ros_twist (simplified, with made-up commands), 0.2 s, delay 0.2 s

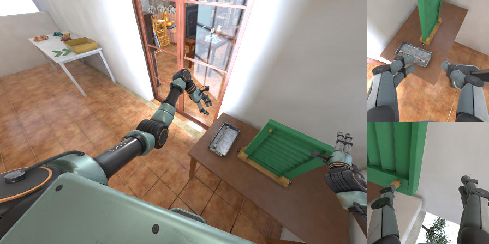R 588 -571 466, 86 -43 -26, 35 13 93, 126, tips 0 -77 145, 12 74 146, -12 73 147. L 661 39 486, 6 -66 -75, -100 -4 -4, 54, tips 0 36 145, 12 -35 146, -12 -35 146. Base. Head 17 50. Camera 120 24 981, 62 19 -76, 29 -96 0

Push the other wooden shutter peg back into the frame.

right_twist: {linear: {x: 0.018, y: -0.015, z: -0.013}, angular: {x: 0.00, y: 0.00, z: 0.00}}
right_gripper: {position: 0.115}
right_thumb: {thumb_x: 0.000, thumb_y: 0.000, thumb_z: 0.000}
right_index: {index_x: 0.000, index_y: 0.000, index_z: 0.000}
right_middle: {middle_x: 0.000, middle_y: 0.000, middle_z: 0.000}
left_twist: {linear: {x: 0.000, y: 0.000, z: 0.000}, angular: {x: 0.00, y: 0.00, z: 0.00}}
left_gripper: {position: 0.054}
left_thumb: {thumb_x: 0.000, thumb_y: 0.000, thumb_z: 0.000}
left_index: {index_x: 0.000, index_y: 0.000, index_z: 0.000}
left_middle: {middle_x: 0.000, middle_y: 0.000, middle_z: 0.000}
cmd_vel: {linear: {x: 0.000, y: 0.000}, angular: {z: 0.00}}
head: {pan: 0.00, tilt: 0.00}
